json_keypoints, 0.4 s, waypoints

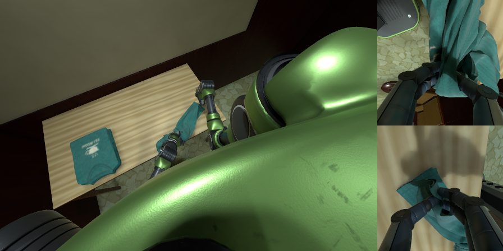R 473 -388 112, -22 1 -97, -97 6 22, 0, tips 0 -8 144, 12 4 146, -12 5 146. L 301 -109 123, 5 -42 -90, 91 -34 21, 6, tips 0 19 144, 12 -3 147, -12 -4 146. Base. Camera 86 -28 975, 31 -19 -93, -52 -85 0
{"right": {"points": [500.0, -389.6, 228.5, 483.1, -388.5, 109.3, 463.6, -387.3, 113.7], "thumb": [0.0, -8.1, 144.0], "index": [11.5, 4.3, 145.6], "middle": [-11.5, 4.8, 145.7]}, "left": {"points": [294.5, -57.9, 231.1, 312.6, -113.0, 125.3, 289.2, -104.2, 119.8], "thumb": [0.0, 19.3, 144.5], "index": [11.5, -3.3, 147.0], "middle": [-11.5, -3.6, 146.1]}, "base": [0.0, 0.0, 0.000]}

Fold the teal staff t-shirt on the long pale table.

{"right": {"points": [498.6, -389.9, 228.5, 481.4, -389.3, 109.3, 462.0, -388.1, 113.8], "thumb": [0.0, 18.0, 127.5], "index": [11.5, -16.2, 134.0], "middle": [-11.5, -16.1, 133.8]}, "left": {"points": [292.1, -56.9, 231.3, 307.7, -112.7, 125.8, 289.5, -105.8, 121.3], "thumb": [0.0, -8.9, 130.4], "index": [11.5, 18.7, 133.9], "middle": [-11.5, 18.1, 133.5]}}
